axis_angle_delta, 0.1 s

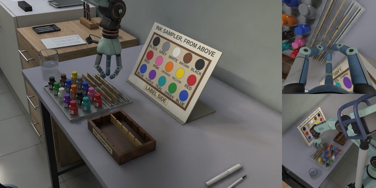R 467 308 819, -7 -5 -100, 87 49 -9, 18, tips 0 -17 147, 14 9 146, -15 8 146. Base. Camera 479 -731 1343, 10 86 -51, 100 -9 4

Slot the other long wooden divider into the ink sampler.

position: 0.0 0.1 -0.5; rotation: 0.92 -0.38 0.08 0.4; gripper: 1.7; thumb: 0.0 -0.1 0.0; index: 0.0 0.0 0.0; middle: 0.0 0.0 0.0
base: 0.0 0.0 0.0
